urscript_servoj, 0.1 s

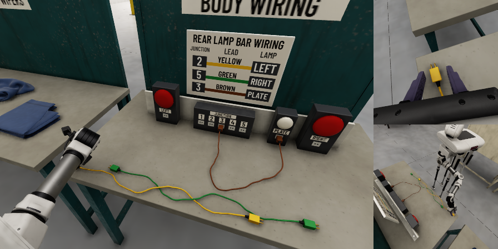R joints -110 79 89 86 140 77 -76, 455 669 38, -6 65 -76, 100 9 1, 46. Torso joints 620. Base. Camera 246 41 604, 69 38 -62, 48 -88 0
servoj([-1.9181, 1.3843, 1.5604, 1.4991, 2.4453, 1.3524, -1.3262])
rq_move(149)
set_torso([0.620])
set_base([0.000, 0.000, 0.0000])

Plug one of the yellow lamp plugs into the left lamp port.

servoj([-1.8941, 1.3711, 1.5702, 1.4691, 2.4766, 1.3776, -1.3817])
rq_move(167)
set_base([0.000, 0.000, 0.0002])
